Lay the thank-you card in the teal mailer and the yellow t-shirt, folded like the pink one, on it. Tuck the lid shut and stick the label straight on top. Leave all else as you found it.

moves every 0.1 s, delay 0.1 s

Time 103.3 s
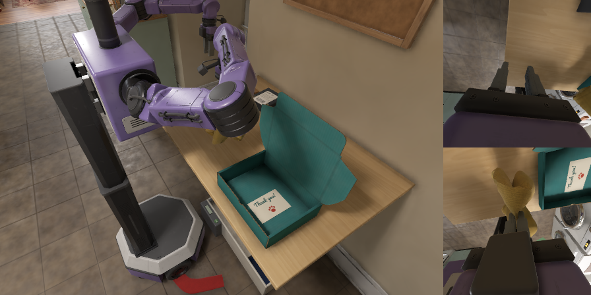C545 R504629436500600500552500415007e504574352 L483639555495599489552493415037e402590569

R518498470499500499500
R526498457498500499500
R529498451498500499500
R530498449497500498500
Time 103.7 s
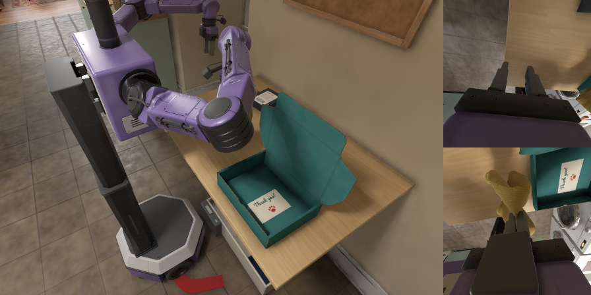C545 R509629428500600499552499415007e501580347 L483639555495599488552493415037e402590569

R530498450
R529498451497500498500
R529498451497500498500
R530498450497500498500e482537486
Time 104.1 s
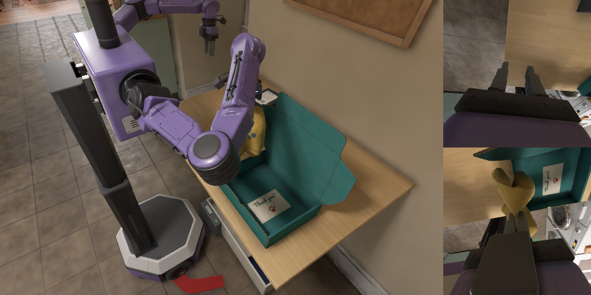C545 R519628413502600497552497415007e495594338 L483639555495599488552493415037e402590569

R531499449497500498500
R531499448497500498500
R531499448496500498500e481516490
R531499449496500498500e482509490
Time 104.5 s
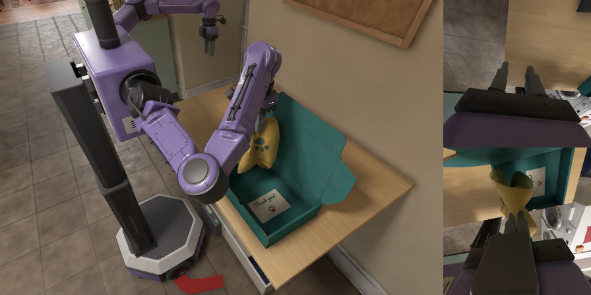C545 R528628397503600495552494415007e489606333 L483639555495599489552493415037e402590569

R531499449495500498500e484503491
R531500449495500497500e485502492
R531500448495500497500e486501493
R531500448495500497500e488501494
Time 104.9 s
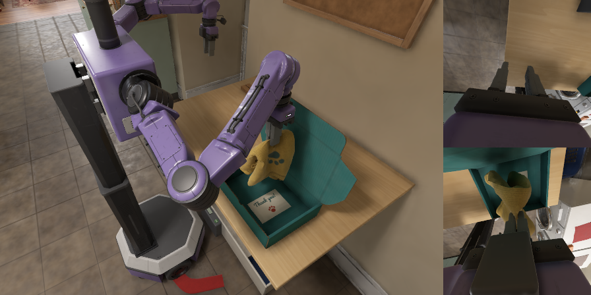C545 R537628382505599491552489415007e484608330 L483639555495599489552493415037e402590569

R531500448494500497500e490501495
R531501449494500497500e494500497
R531501449494500497500e494500497
R531501449495500496500e496499498
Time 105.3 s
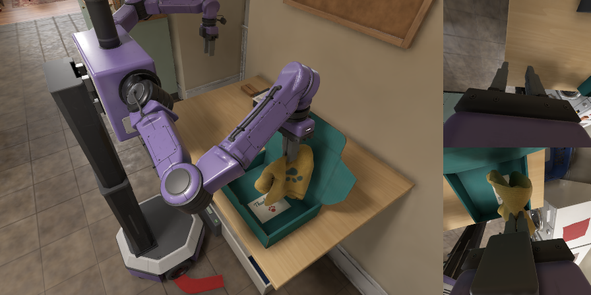C545 R547628366508599486552484416007e481609329 L483639555495599489552493415037e402590569

R531501449495500496500
R530503451495500496500
R528506453494500496500
R525509458494500496500
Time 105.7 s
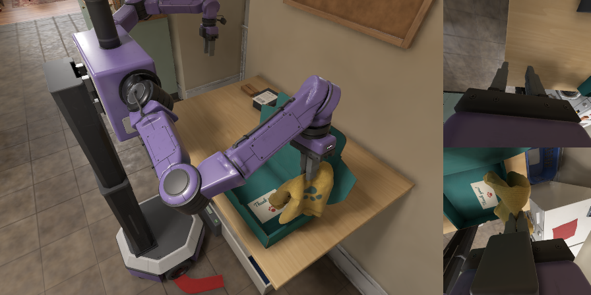C545 R556629351511598481551478417007e480609329 L483639555495599489552493415037e402590569

R523512463493500496500
R520515467493500495500
R518519471492499495500
R514522477493499495500
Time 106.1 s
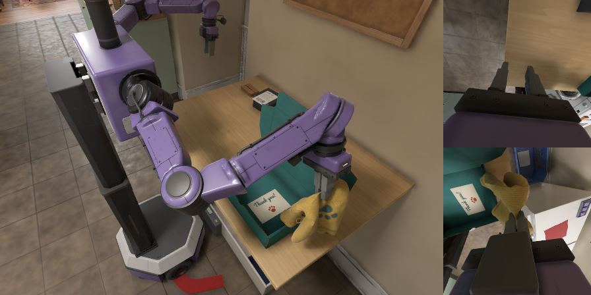C545 R563633340515596475550471418007e481611329 L483639555495599489552493415037e402590569

R510524484493499496500
R504525493494500496500
R500525501495500496500
R495523508496500497500
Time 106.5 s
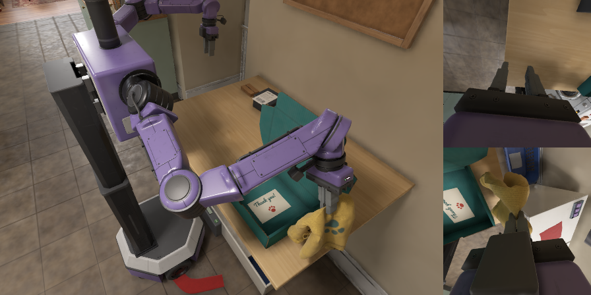C545 R566641335519593469549463421007e479614329 L483639555495599489552493415037e402590569

R491520513496500497500e491511499
R489516517496500498500e492509499
R487513520497500498500
R486510522
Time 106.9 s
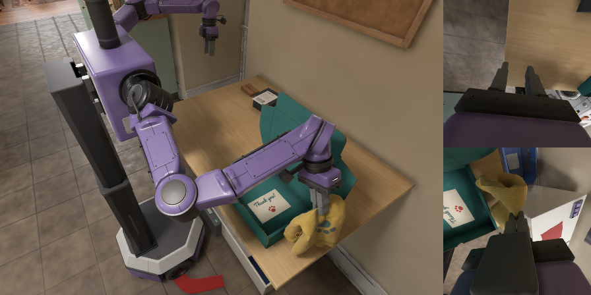C545 R563647339521591465548459422007e476617328 L483639555495599489552493415037e402590569

R485508523498500499500
R485507524498500499500
R486507524498500499500
R486508523498500499500
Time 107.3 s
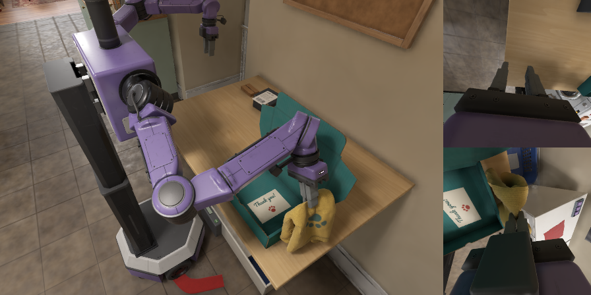C545 R559650346523590462547456423007e474618328 L483639555495599489552493415037e402590569

R486508523498500499500
R486509522498500498500
R486510522498500498500
R486511522498500499500
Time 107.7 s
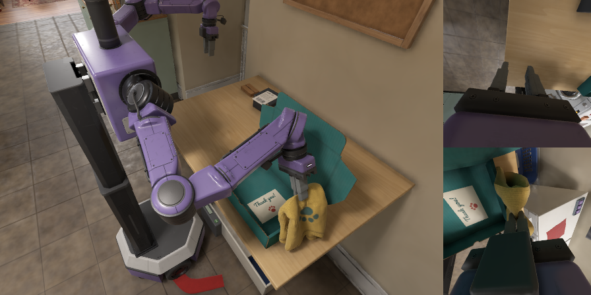C545 R555652353524589460546454424007e473617328 L483639555495599489552493415037e402590569

R486512522498500499500
R487512522498500499500e503499501
R487512520498500499500
R490508515
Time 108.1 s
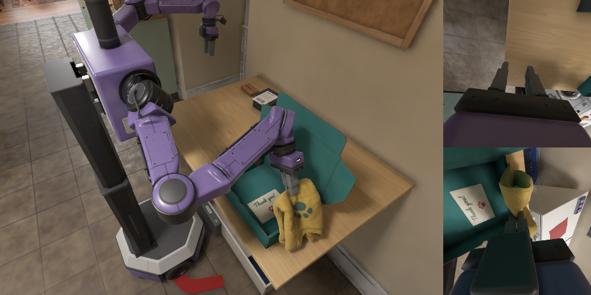C545 R551656359525587458546451426007e474616327 L483639555495599489552493415037e402590569

R494505508
hold
hold
hold
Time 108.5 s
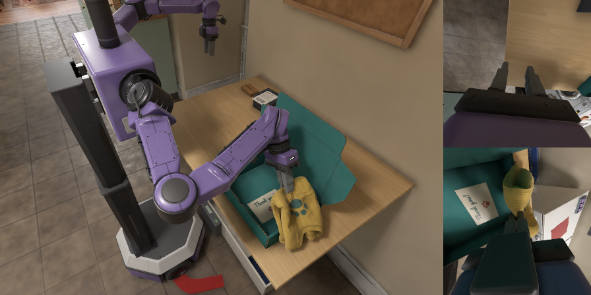C545 R549658362526587457545450426007e474616328 L483639555495599489552493415037e402590569

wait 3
R497504505
R494509510
R491514515
R490515517
R489516517
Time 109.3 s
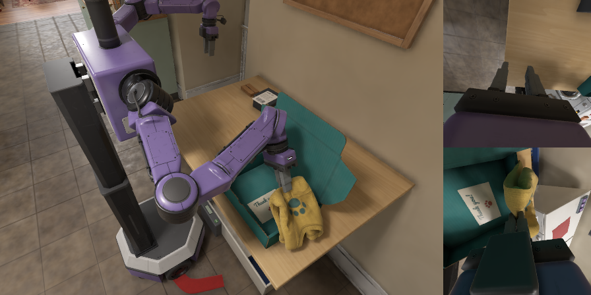C545 R548660364526587458545450426007e475616328 L483639555495599489552493415037e402590569

R489516517
R489516516
R489516517
R489516517
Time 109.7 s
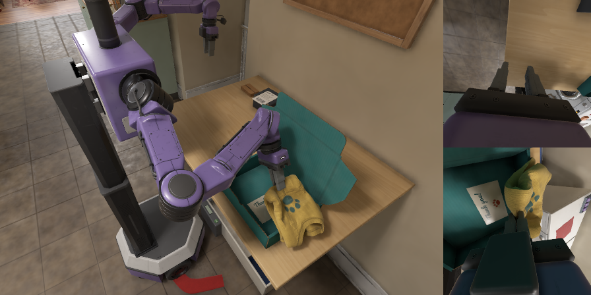C545 R544665370526587457545450426007e477614328 L483639555495599489552493415037e402590569

R490516517
R490516516
R490516515502500501500
R490515515
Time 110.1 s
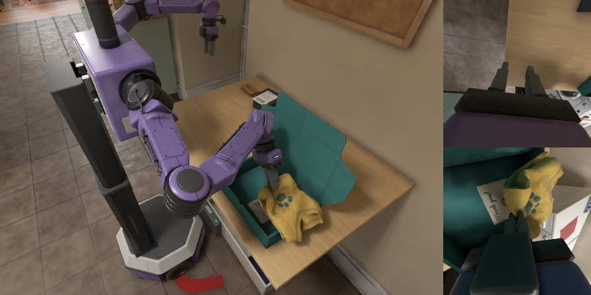C545 R541670375526587457545450426007e481611329 L483639555495599489552493415037e402590569

R490515515503500502500
R491515515503500502500
R491515515503500502500
R491516515503500502500
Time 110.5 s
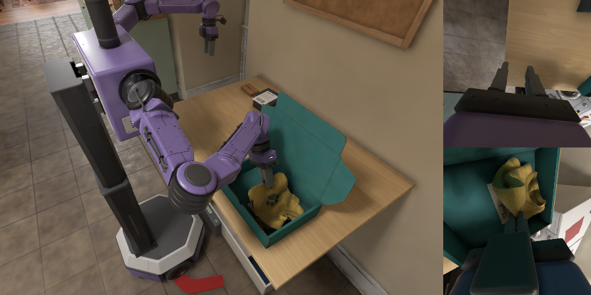C545 R538675379524588459546453425007e484609331 L483639555495599489552493415037e402590569

R491516515503500502500
R490516514503500502500
R491515514504500502500
R491514513504500502500
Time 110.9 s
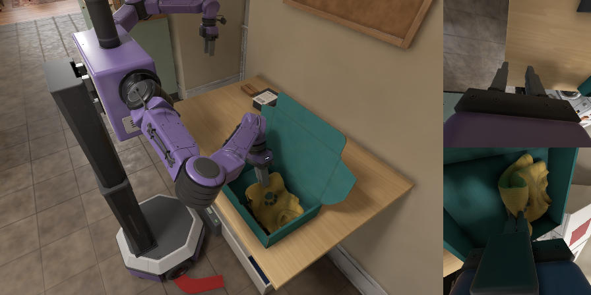C545 R536680384522590462547456423007e488607332 L483639555495599489552493415037e402590569

R492513513504500502500
R492512513504500503500
R492512513505500503500
R492512513505500503500
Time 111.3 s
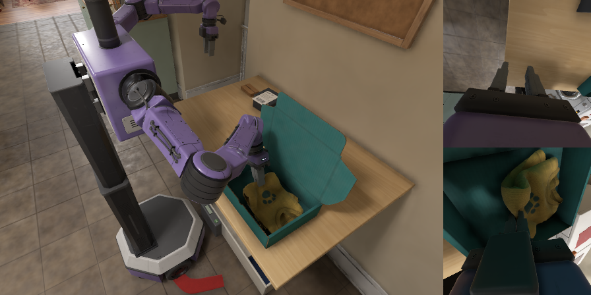C545 R533684388520592466548460422007e491605334 L483639555495599489552493415037e402590569

R492512512505500503500
R494509508
hold
hold
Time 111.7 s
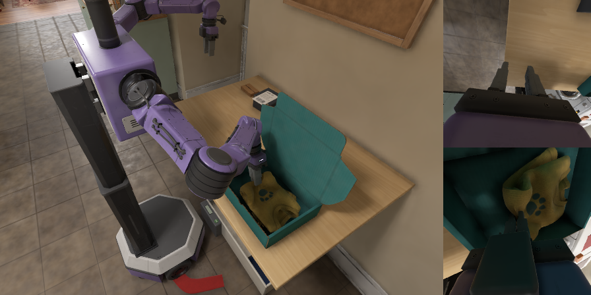C545 R531688392518594470549465420007e493604336 L483639555495599489552493415037e402590569

hold
hold
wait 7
R499502502500500500511
R497504505500500500518
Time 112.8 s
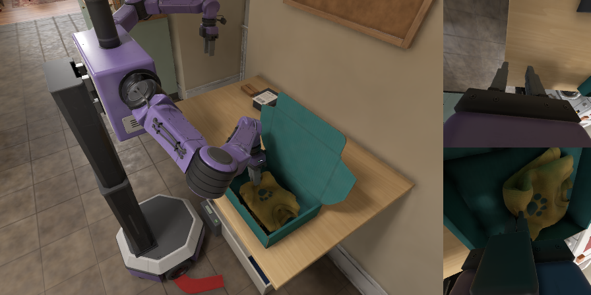C545 R530688392517594471549466420007e493604336 L483639555495599489552493415037e402590569

R495504508501500501500
R494503510503500502505
R493500512505500503500
R492498512507500504500
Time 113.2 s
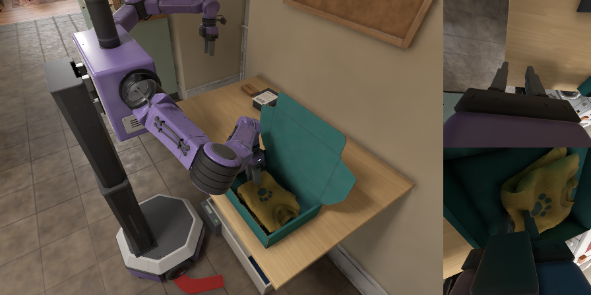C545 R529689395516595472549468419030e495602337 L483639555495599489552493415037e402590569

R492495512508500505500
R493493511509499505500
R494487510509500505500
R495482509509500505503
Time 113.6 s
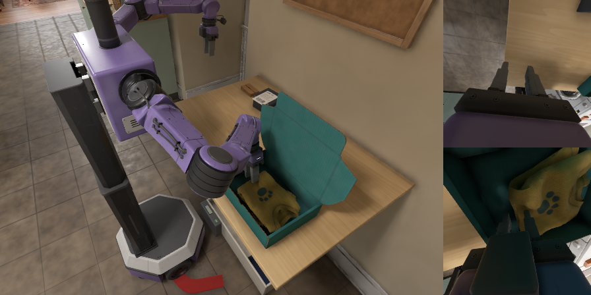C545 R527688398512597480551477417030e494603336 L483639555495599489552493415037e402590569

R496476506508500505500
R497472503507500505500
R498466499507500504500
R499460495506500504500
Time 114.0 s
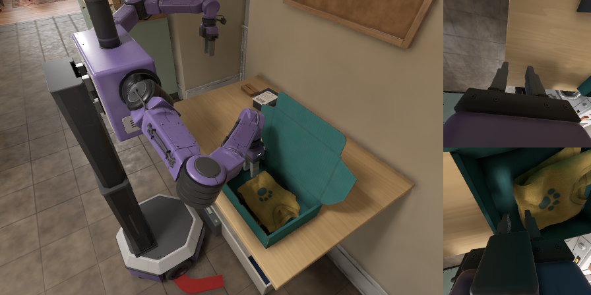C545 R526680400507599489552487415033e488607332 L483639555495599489552493415037e402590569

R500455491506500504500
R500451489506500504500
R500449488506500504500
R500451488505500504500
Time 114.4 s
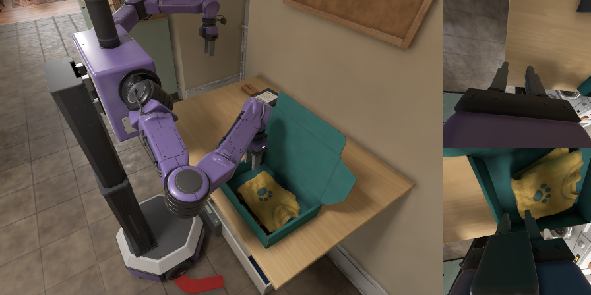C545 R525667398503600496552495415033e480612329 L483639555495599489552493415037e402590569

R500464491
hold
hold
R500497499500500500500
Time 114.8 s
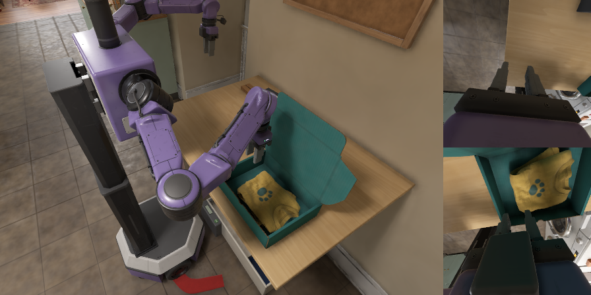C545 R525656395500600500552500415033e477613328 L483639555495599489552493415037e402590569

hold
hold
R502489500501507502500
R505478500501515504500
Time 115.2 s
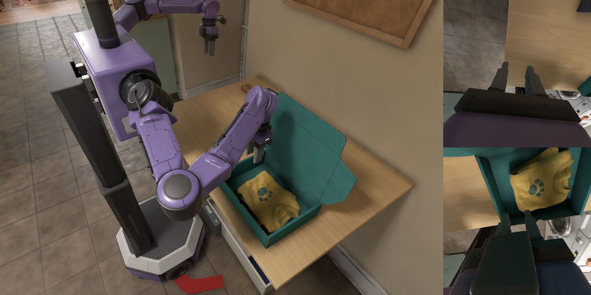C545 R525655395500600500552500415033e477613328 L483639555495599489552493415037e402590569

R507469500501522506500
R508465500501524507500 L500500500
R508464500502525507500
R508463500502525507500
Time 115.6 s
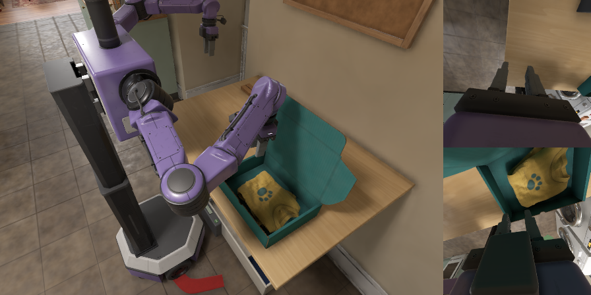C545 R527646395494600502532503405033e480610329 L483639555495599489552493415037e402590569

R507463500502526507500
R508463500502526507500
R508463500501525507500
R509463500501525507500
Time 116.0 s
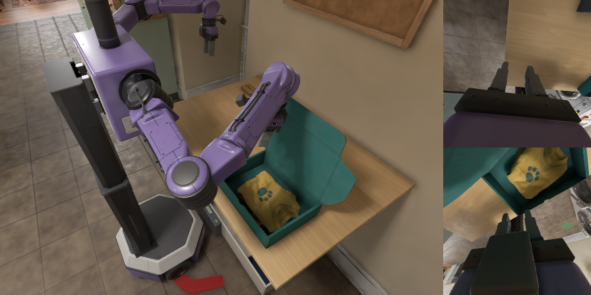C545 R530635395488599506505507400033e484605330 L483639555495599489552493415037e402590569

R509463501501525507500
R509463501502526507500
R510465501502526507500
R512467501502525507500
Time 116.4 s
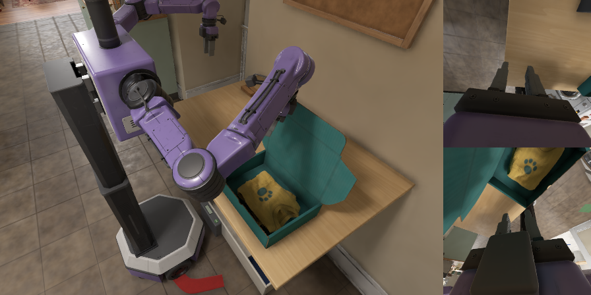C545 R533624395483598512477508403033e488601332 L483639555495599489552493415037e402590569

R515470502501525507500
R517473503501525507500
R518476504501526507500
R520477505502526506500
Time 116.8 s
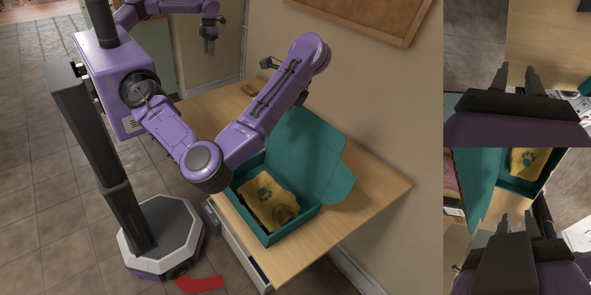C545 R537614395480596518452507413033e492598334 L483639555495599489552493415037e402590569

R521478505502525506500
R521478505502525506500
R521480505502525507500
R521482506501525506500
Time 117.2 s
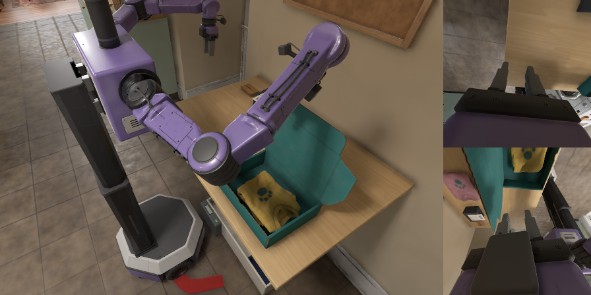C545 R544607397479594526430504429033e495595338 L483639555495599489552493415037e402590569

R523485508501520505500
R524488510501514504500
R526492513501508502500e515485517
R526496515e515484518
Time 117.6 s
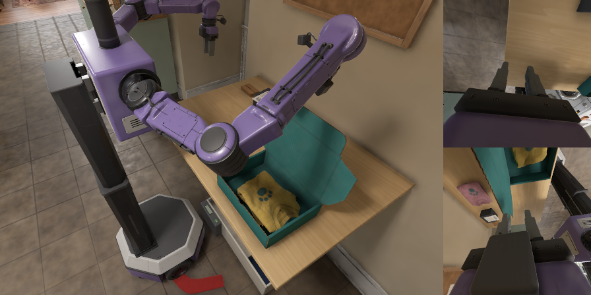C545 R551603399480593531416500445033e499592341 L483639555495599489552493415037e402590569

R520499512e511487514
Re506492508
hold
hold
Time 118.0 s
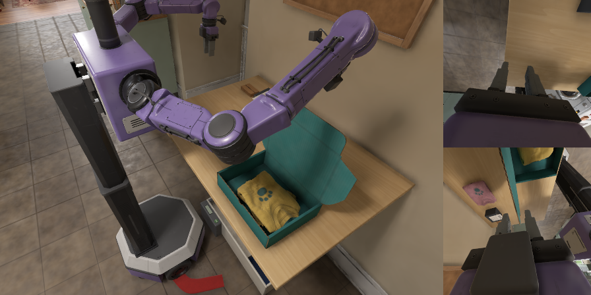C545 R557602403480593532415500447033e503588346 L483639555495599489552493415037e402590569

hold
hold
R500509500500500500495
R500519500500500500490
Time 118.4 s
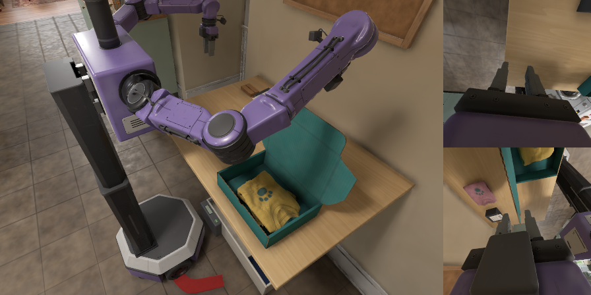C545 R557602403480593532415500447033e503588346 L483639555495599489552493415037e402590569

R500527499
R500529499500500500491
R500524499
R500518500500500500494
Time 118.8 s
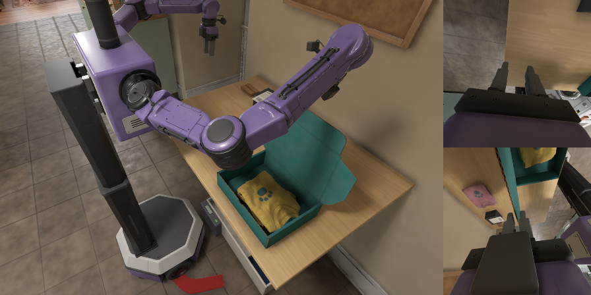C545 R557610403480593532415500447014e502590344 L483639555495599489552493415037e402590569

R500514500
R500511501
R499509500
hold
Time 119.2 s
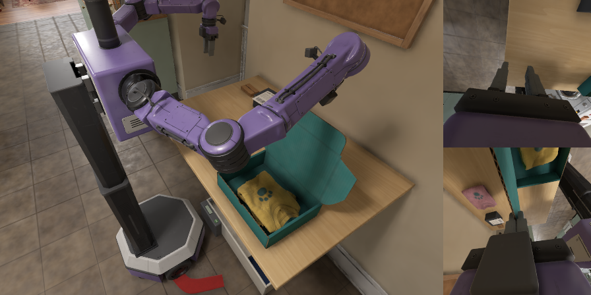C545 R557613402481593532415501447006e501592343 L482639555495599489552493415037e402590569

hold
hold
R500509500503500495500
R498509499507500489500
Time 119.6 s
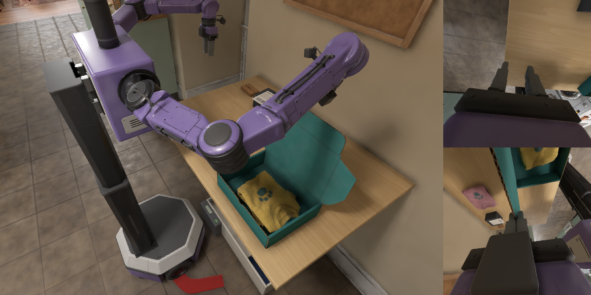C545 R557613402481593532415501447006e501592343 L482639555495599489552493415037e402590569

R495509498510500485500
R494510497511500483500
R495510497512500482500
R496511498512500482500
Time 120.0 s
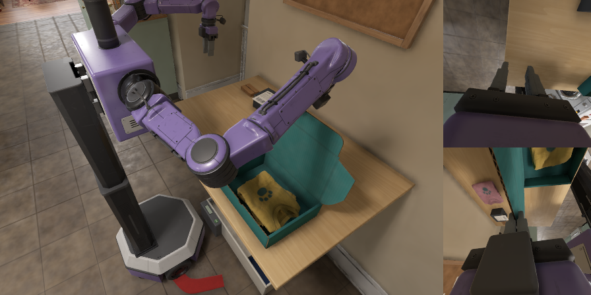C545 R555613401496591541417520448007e495596337 L482639555495599489552493415037e402590569

R496511498512500482500
R496512498512500482500
R496513498512500482500
R497514499513499482500
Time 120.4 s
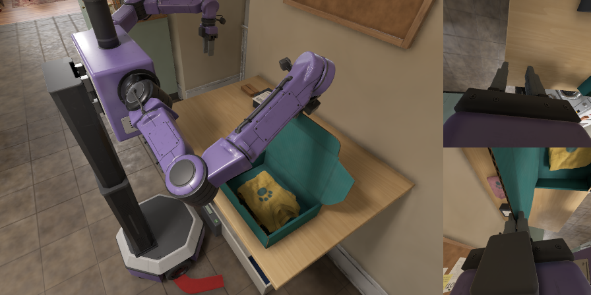C545 R553614400515584552423543453008e485604330 L482639555495599489552493415037e402590569

R497514499513499482500
R498515500512499483500e460530491
R499515500512500483500e460533495
R498513499512500482500
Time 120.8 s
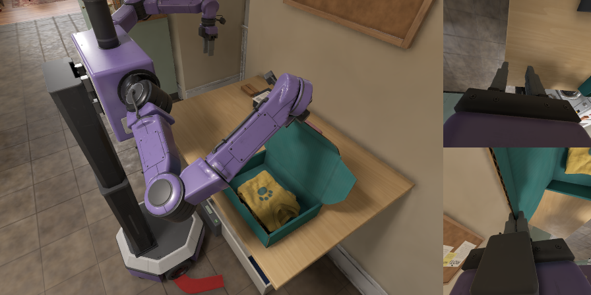C545 R552616399531572563435564459007e473614327 L482639555495599489552493415037e402590569

R497510499512500482500
R496509498512500481500
R497509498513500482500
R498510499513500481500
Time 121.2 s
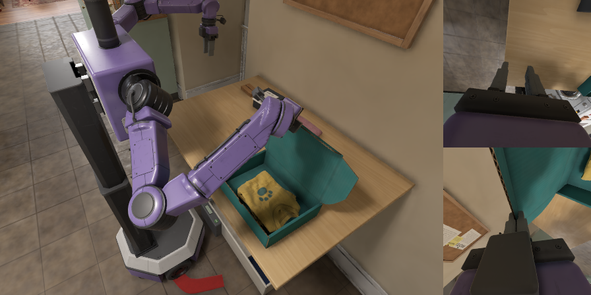C545 R550618398544556571449580468007e461625327 L482639555495599489552493415037e402590569

R499510500512500481500
R499509500512500482500
R499507500509500487500
R500505500
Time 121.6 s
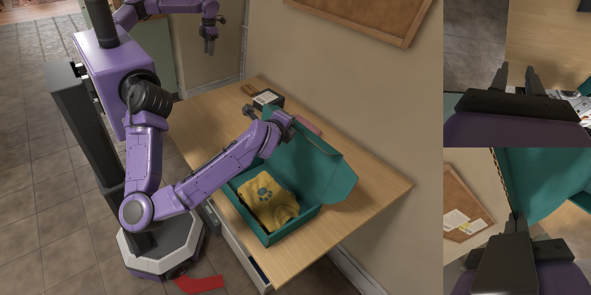C545 R550620398553536577467592479007e451637332 L482639555495599489552493415037e402590569

hold
hold
hold
hold
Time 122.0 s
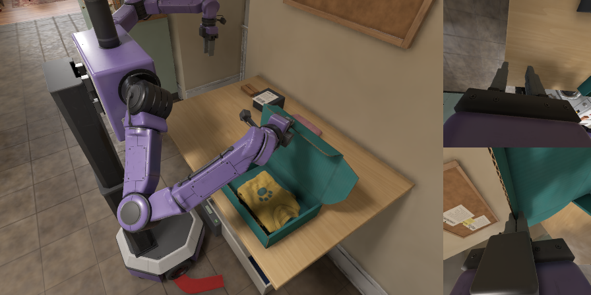C545 R550621398555531578471594482007e448642335 L482639555495599489552493415037e402590569

R500504500503499495500e490503502
R498506500507499490500e480503503
R498508500510499485500e471494498
R498508500511500483500e470483492
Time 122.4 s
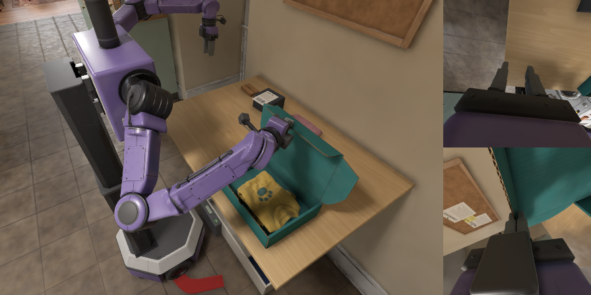C545 R549621398556525579477596486007e446642335 L483639555495599489552493415037e402590569

R499509500511500482500e474477489
R500509499511501482500e480479491
R501510499511501482500e487486494
R502510499512501482500e493493497
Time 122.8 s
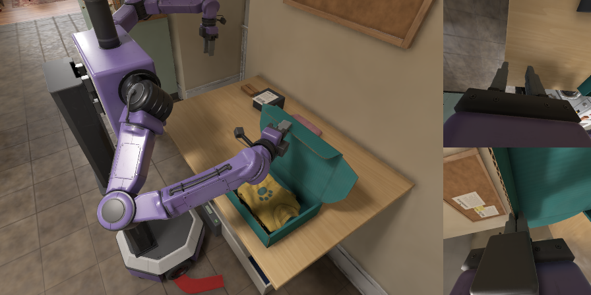C545 R548623398558504581497600497007e437637333 L482639555495599489552493415037e402590569

R502510499512501482500e498500500
R502510500512501482500e503506503
R503509500512501482500e506512506
R503509500512501482500e509517509
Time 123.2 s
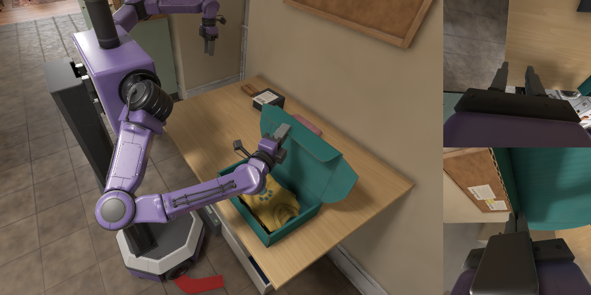C545 R549626398557483580516598510007e436636333 L482639555495599489552493415037e402590569

R504508500512501482500e512520511
R504508500512501482500e514521512
R504508501512500482500e517522513
R504508501512500482500e519522514
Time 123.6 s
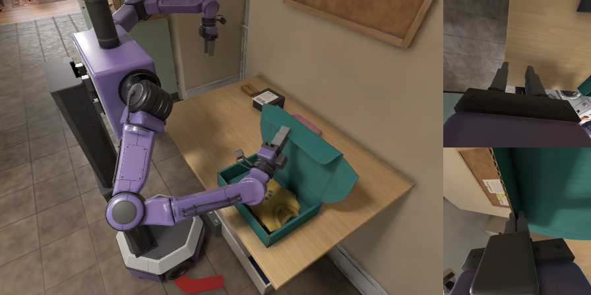C545 R549628398552462577535591521007e439641335 L482639555495599489552493415037e402590569

R504508501512500482497e522521514
R504507501511500483500e523518513
R503504501508500487505e518513510
R501502501505500492500e512507506
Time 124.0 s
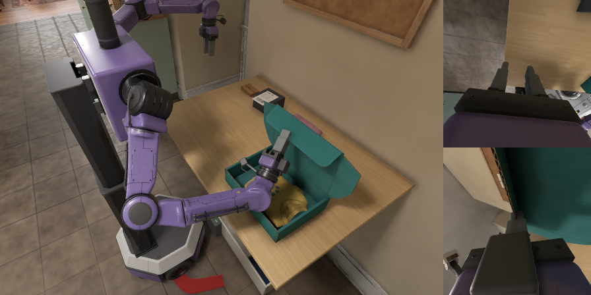C545 R551630399543445571550580532005e445648340 L483639555495599489552493415037e402590569

R500501501
hold
hold
R500500500
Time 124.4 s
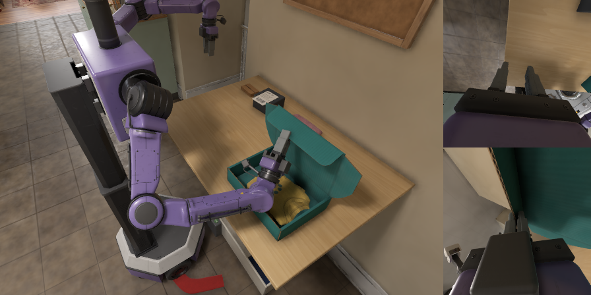C545 R551630399541440569554577534008e448649341 L483639555495599489552493415037e402590569

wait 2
R499497499497500505500e495486488
R498494498493500511509e491470476
R497491497490500515500e488456468
R496490498489500517508e488449467
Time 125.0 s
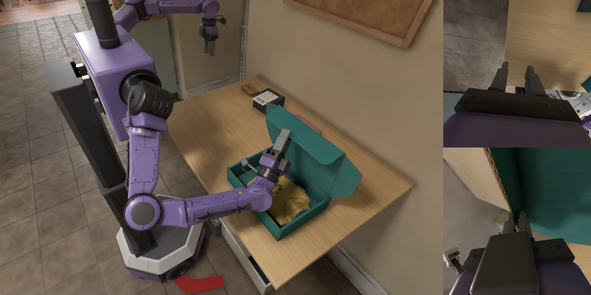C545 R551629398544446572549581531017e447646338 L483639555495599489552493415037e402590569

R495489498488500518500e487448471
R495489499488500519503e486449476
R495489498488500519500
R494488498489500518500
